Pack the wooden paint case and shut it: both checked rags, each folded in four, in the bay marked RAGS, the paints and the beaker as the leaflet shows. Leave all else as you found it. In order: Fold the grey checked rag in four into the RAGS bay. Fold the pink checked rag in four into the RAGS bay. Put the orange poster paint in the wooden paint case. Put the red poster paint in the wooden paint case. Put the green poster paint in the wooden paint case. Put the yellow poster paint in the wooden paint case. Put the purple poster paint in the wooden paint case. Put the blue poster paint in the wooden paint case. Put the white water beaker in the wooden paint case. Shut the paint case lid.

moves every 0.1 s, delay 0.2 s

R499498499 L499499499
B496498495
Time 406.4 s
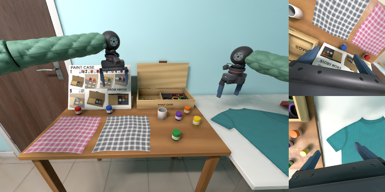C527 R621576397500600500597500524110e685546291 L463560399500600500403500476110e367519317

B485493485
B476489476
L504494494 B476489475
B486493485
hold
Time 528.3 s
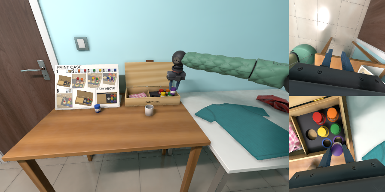C527 R555583439498599517600500510035e648534342 L325572354500600500495500600028e310546232

R501498499
hold
hold
hold
R500509499
R499520499
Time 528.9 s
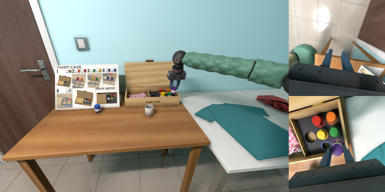C527 R555583440498598517600500510035e648534342 L325572354500600500495500600028e310546232

R500525499
R501523499e496507505
R501518499
R501514498
R501512499
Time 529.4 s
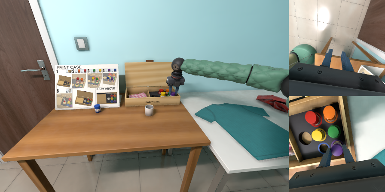C527 R555595440498598517600500510035e648538343 L325572354500600500495500600028e310546232

R500510500
R500505499
hold
hold
R501499499
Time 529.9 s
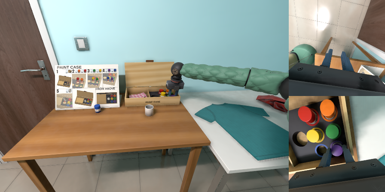C527 R555600440498598517600500510035e648540343 L325572354500600500495500600028e310546232

R501499499500501500510
R501499499500501500505
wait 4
R501496500
R501484500
R499472498500500500503
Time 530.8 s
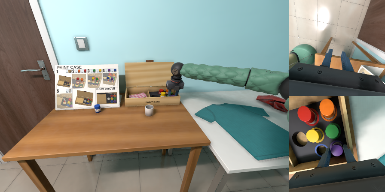C527 R555600440498598517600500509040e648540343 L325572354500600500495500600028e310546232

R487469493e488486507
R474473489500500500505
R461484485
R454495482500500500503
R451500480e471495520
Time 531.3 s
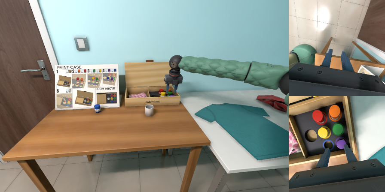C527 R547587437498598517600500509045e643534346 L325572354500600500495500600028e310546232

R451500480500500500503e469493520
R453499480e468495520
R451500480500500501503e466496520
R451500482e463496520
R452500483e461497520
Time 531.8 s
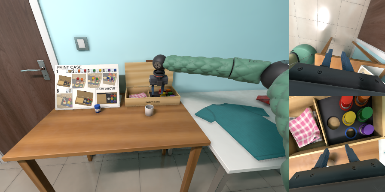C527 R519587426499598517600500509054e629530355 L325572354500600500495500600028e311546232

R451500484e459498520
R450500485e457498519
R449500486e453499519
R449500487500499500503e453499517
R450500488e451500516
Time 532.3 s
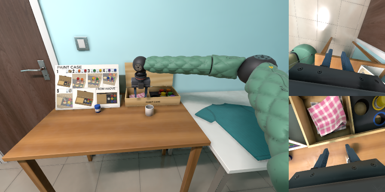C527 R491588418499598517600500509054e608527364 L325572354500600500495500600028e311546232

R449501489e449502515
R450501490e448503513
R450501491e448504511
R449500491e446503509
R449500491e446504507
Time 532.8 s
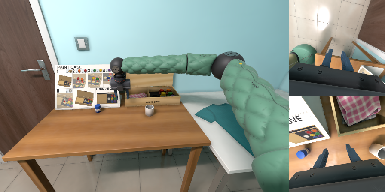C527 R463589412499599517600499509057e583526371 L326572354500600500495500600028e311546232

R450500490e446505505
R452500491e447506503
R461499493e456506501
R473499495e466505500
R488499497e481505500
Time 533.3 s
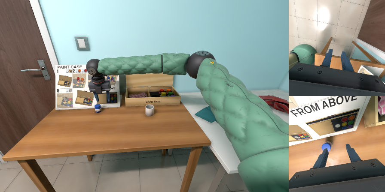C527 R435590407499599517600499510057e558526372 L326572354500600500495500600028e312546232

Re489506501
hold
hold
R500499499
hold
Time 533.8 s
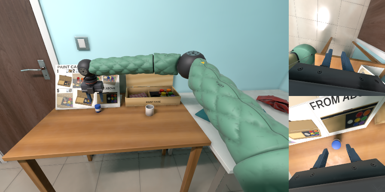C527 R430590406499599517600500509057e555526372 L326572354500600500495500600028e311546232

hold
hold
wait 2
R502498500
hold
hold
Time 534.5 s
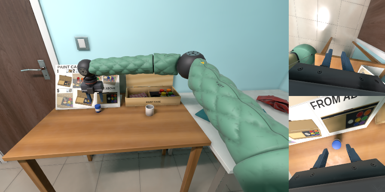C527 R429590406498598517600500510057e555526372 L326572354500600500495500600028e311546232

hold
R500510502
R500521504
R500524503
R501519501
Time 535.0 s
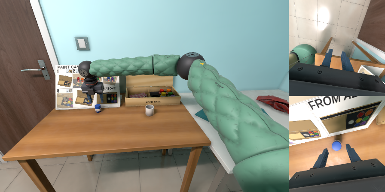C527 R429595408499599517600500510057e554529373 L326572354500600500495500600028e312546232

R501511499
hold
hold
R501498499500501500474
hold
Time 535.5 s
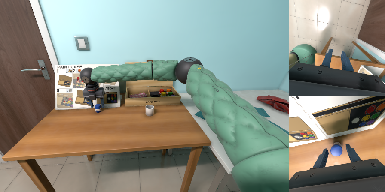C527 R429601408498598517600500510057e554532373 L326572354500600500495500600028e312546232

hold
hold
hold
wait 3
R501485499e493497499
R502471499e495489497
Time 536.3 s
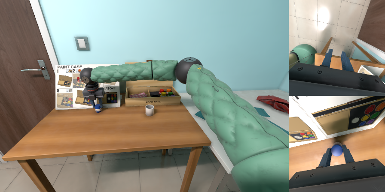C527 R429601408499599517600500509035e554532373 L326572354500600500495500600028e312546232

R504459500e497485496
R510456501e501484496
R524464506
R539480510
R548493513e535504501
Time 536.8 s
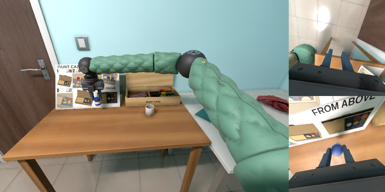C527 R432583409499598517600500509035e559522371 L326572354500600500495500600028e312546232

R549498512e536505500
R549499512e535507499
R549499512e536506497
R548499512e535507496
R550499512e536508495
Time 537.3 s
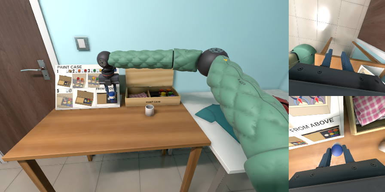C527 R457581416498598517600500509035e583523370 L326572354500600500495500600028e311546232

R549500512e534508494
R549499513e533507493
R549500512e531509493
R549499512500500500500e531509492
R549500512e530509491
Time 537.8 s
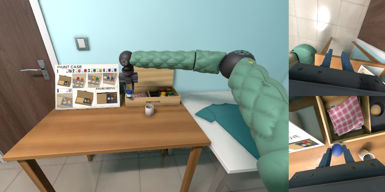C527 R484582423498598517600500509035e605525365 L326572354500600500495500600028e311546232

R548499512e528508490
R548499513e527510490
R549500513e527509489
R550500512e526507488
R549499512e524508488
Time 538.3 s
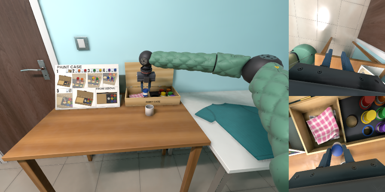C527 R511582430498599517600500509035e624529357 L325572354500600500495500600028e311546232

R549500512e523509488
R545500511e520508489
R537499509e515508492
R526499506e508506496
R514500503e501503500
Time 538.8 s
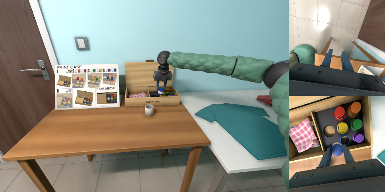C527 R536583437498599517600500509035e638532349 L325572354500600500495500600028e310546232

hold
hold
R501498499
hold
hold
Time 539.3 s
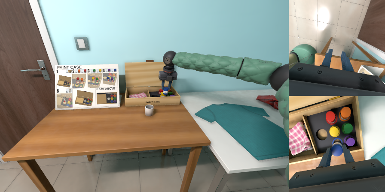C527 R541583438499599517600500509035e640533348 L325572354500600500495500600028e311546232

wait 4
R500499499
hold
hold
hold
R502509500
R502519500
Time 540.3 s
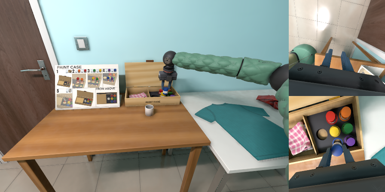C527 R541583438499599517600500509035e640533348 L325572354500600500495500600028e310546232

R501523500
R501522499
R501518499e496507504
R501514499e496506504
R501511499e495507505
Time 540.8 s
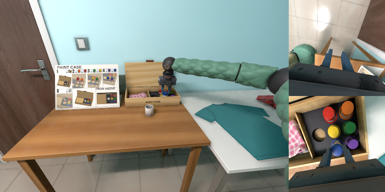C527 R541594438499599517600500509035e640537349 L325572354500600500495500600028e310546232

R501510499e496506504
R501506499e495503504
hold
hold
hold
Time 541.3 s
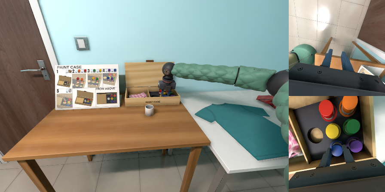C527 R541600438499598517600500509035e640538349 L325572354500600500495500600028e310546232

R501499499500499500510
R501499499500499500505
hold
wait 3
R501491500
R501478500
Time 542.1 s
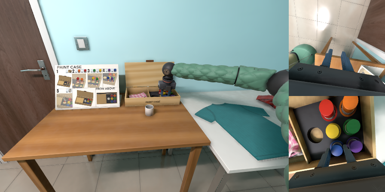C527 R541599438498598517600500510040e641539349 L325572354500600500495500600028e310546232

R496470493500500501505
R487471481
R479478471500500500513e493490503
R473491463e491493505
R469500458500500500508e490496506
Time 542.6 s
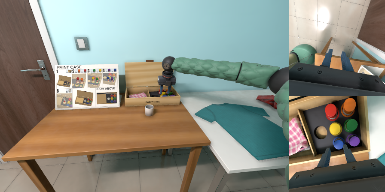C527 R537588433498598517600501510053e640534348 L325572354500600500495500600028e310546232

R469502457e489497507
R469501457500500500507e486497509
R469501458e484496510
R473501463499500500504
R480500472
